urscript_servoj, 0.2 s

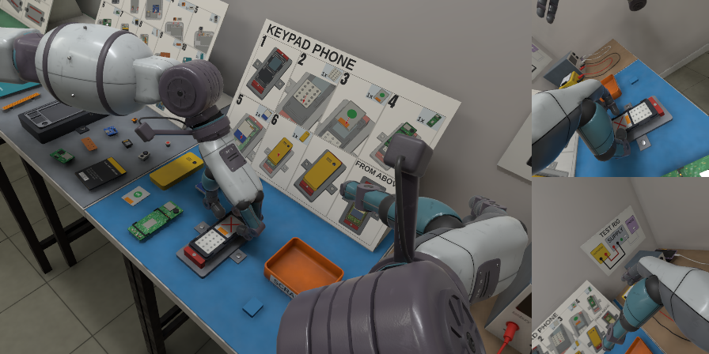R joints 78 64 -16 143 -136 87 -50, 664 -257 293, 66 60 -45, 63 -77 -11, 119, tips 21 -14 152, 30 130 154, 6 130 155. L joints 117 43 -83 109 101 -59 -29, 666 11 28, 0 -1 -100, -1 100 -1, 19, tips 24 -31 133, 25 -86 135, 9 -54 93. Torso joints 278. Camera 321 -302 586, 59 43 -68, 65 -75 9
servoj([1.3643, 1.1128, -0.2792, 2.4895, -2.3739, 1.5205, -0.8805]) # right
rq_move(0) # right
set_thumb([0.021, -0.014, 0.152]) # right
set_index([0.030, 0.130, 0.154]) # right
set_middle([0.006, 0.130, 0.155]) # right
servoj([2.0469, 0.7556, -1.4488, 1.9023, 1.7625, -1.0334, -0.5010]) # left
rq_move(215) # left
set_thumb([0.024, -0.031, 0.133]) # left
set_index([0.025, -0.086, 0.135]) # left
set_middle([0.009, -0.054, 0.093]) # left
set_torso([0.278])

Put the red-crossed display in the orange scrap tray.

servoj([2.0396, 0.7546, -1.4500, 1.8994, 1.7610, -1.0318, -0.5039]) # left
set_middle([0.009, -0.054, 0.092]) # left
